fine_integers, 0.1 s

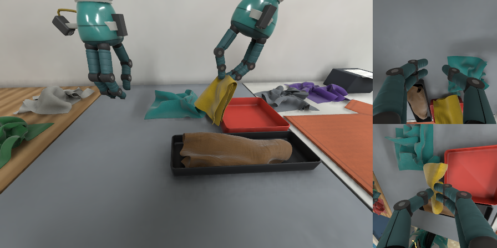R 531 -99 142, -3 33 -94, 5 -94 -33, 0, tips 0 -11 145, 12 5 147, -12 6 147. L 489 151 124, 0 0 -100, 99 -11 0, 28, tips 0 23 145, 12 -22 146, -12 -22 146. Base. Head 0 38. Camera 194 0 248, 79 0 -62, 0 -100 0
53052,-9938,14157,-28074,-752,244,0,0,-1066,14542,1152,527,14690,-1152,616,14699,48868,15081,12441,-23414,-20940,27,2769,0,2304,14518,1151,-2167,14644,-1151,-2183,14648,0,0,0,13,6633

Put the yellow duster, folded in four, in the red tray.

53131,-11608,13487,-27932,-744,256,0,0,520,13800,1151,-670,14099,-1152,-659,14132,48859,15103,12427,-23413,-20937,24,2822,0,2308,14544,1152,-2219,14666,-1152,-2196,14694,-9,9,3,7,6633
